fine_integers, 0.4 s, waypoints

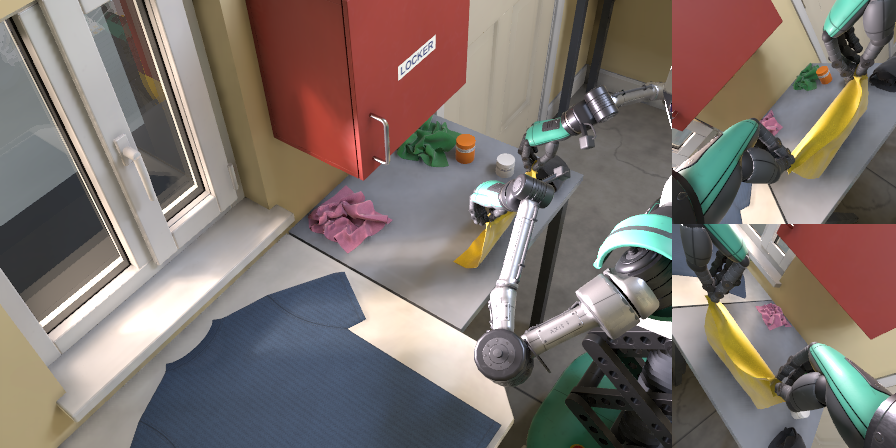R 424 -85 981, 7 2 -100, 91 40 7, 0, tips 17 44 123, 22 58 126, 2 55 125, -12 49 122, -27 51 109. L 420 112 980, 8 -2 -100, -94 33 -8, 0, tips 14 -47 123, 22 -48 125, 3 -51 126, -13 -47 122, -27 -49 110. Base. Camera -88 1105 2169, 48 -48 -73, -77 -63 -9
42360,-8550,98107,16886,25925,885,0,1659,4357,12253,2211,5817,12619,179,5504,12540,-1236,4890,12206,-2724,5065,10948,41992,11222,98040,-17833,25245,-982,0,1354,-4713,12266,2192,-4849,12510,294,-5140,12625,-1292,-4737,12178,-2718,-4864,10960,0,0,0

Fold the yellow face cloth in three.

41269,-8564,99512,16922,26407,-55,0,2110,7996,9965,1948,3218,11397,434,4215,11837,-1235,4970,12202,-2719,5061,10948,40893,11306,99504,-17847,25804,-7,23,2172,-8467,9716,1769,-2414,11163,531,-3684,11845,-1289,-4808,12172,-2747,-4950,10954,-19,-2,0
